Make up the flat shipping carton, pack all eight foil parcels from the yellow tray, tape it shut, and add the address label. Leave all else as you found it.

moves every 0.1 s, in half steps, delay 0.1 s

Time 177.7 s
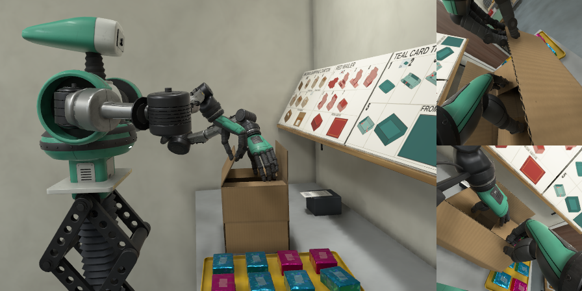C509 R511558537488599500599512499000t515541624i520554625m505554625r488556622l472554610e474516453 L532576556515599500480503598096t516509623i521394624m504393625r488393622l472395602e458552625

R533538496500504528500
R528536496500504523500
R521532494498502518500
R511524496497502510500
R505516496
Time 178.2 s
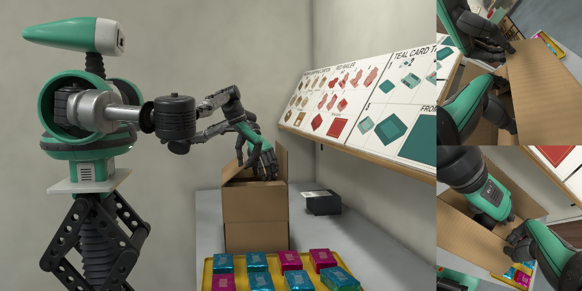C509 R517564537466594501594534498000t515540624i520555625m505554626r488557622l472556610e476519458 L533576556514599500480503598096t516509623i521394624m504393625r488393622l472395602e458552625

Lm499502500
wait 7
Lm500501500
hold
hold
hold
Lt500499500
hold
Lm500500501
Rt504526489r500493497l500495498
hold
hold
R500512496497502499500
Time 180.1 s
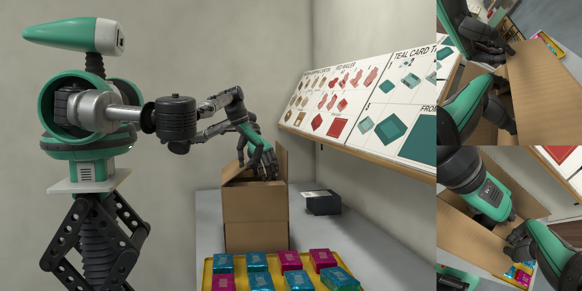C509 R517564537465594501594535498000t515540624i520555625m505554626r487556622l472556610e476519458 L532576556514599500480503598096t515509622i521394624m504394626r488393622l472395602e458552625

hold
Lt501499500
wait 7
Lm501501499
hold
hold
Rt504526489r501492496
Rt502515495i500492497m500495498r501496498l500497499 L503490503t499491503i500509501m500507501r500505500l500504502
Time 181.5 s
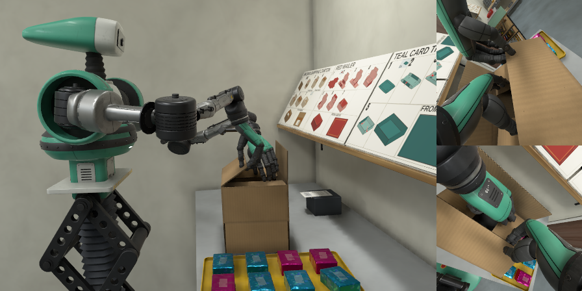C509 R517564537465594501594535498000t515540624i520555625m505554626r487556622l472556610e476519458 L533576556514599500480503598096t516509622i521394624m504394624r488393622l472395602e458552625

R496514495t500501500i500499500m500499500r500499500l500499500 L504462511m500512501r500510500l500508504
Rt500499500i500501500m500501500r500501500l500501500 L500438517498494501500t499493502i500508501m500507501r500510500l500508504
R499512496497502497500t500498500i500501500m500501500r500501500l500502500 L490426514496484501500i500505500m500505500r500505500
R503506497497502493500t500498500i500501499m500502499r500502499 L478424510497474503500t500492501i500506501r500503500
R503502497498500488500t500497500i500501499m500502499r500502499l500503500 L471430507495466504500t500501499i500502500m500501500r500501500
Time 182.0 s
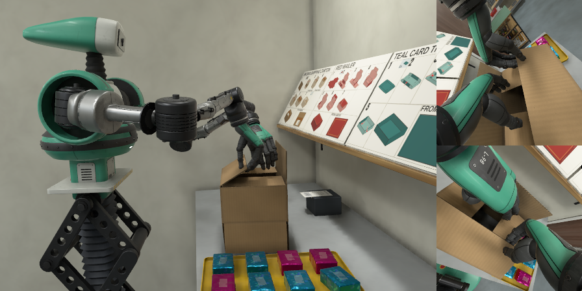C509 R517565536466594501594534497004t515538624i521558626m505556627r487559623l472557610e475519457 L531563559514599499472504596081t515500625i521405625m504404625r488404622l472404606e459548628

R504500499499500485500t499492500i500507499m500507499r501504499l501507499 L469438507493462505500t500498500i500503500m500501500
R506500498499500481500t499485500i500513500m500512500r501510499l499512499 L471450509491462505500t500490500i500506500m500504500e488492526
R506500498499500475500t499482500m499512500l500510500e494492485 L474460512491462505500t500502500i500498500m500501500
R506500498499502468500t500485499m499508500r500509500l500509500 L478470515489462506500t500505499
R502500499500498461500t500491499r500504500l500505500 L484476519488462507500
